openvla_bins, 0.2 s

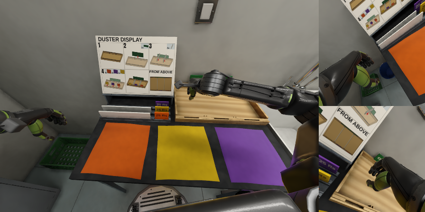R 160 -56 572, 1 52 85, 5 -85 52, 20, tips 15 29 124, 21 64 126, 4 64 126, -12 64 122, -28 66 109. L -390 90 419, 0 68 73, -5 73 -68, 50, tips 15 -14 125, 21 -79 125, 4 -79 125, -12 -80 122, -27 -82 109. Base. Head -8 47. Camera 510, 0 -68 -73

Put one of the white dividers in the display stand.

91 132 125 124 128 128 52 128 128 128 128 128 128 128 128 128 128 128 128 128 128 128 128 128 128 128 128 128 134 128 128 128 128 128 128 128 128 128 128 128 128 128 128 128 128 128 128 128 128
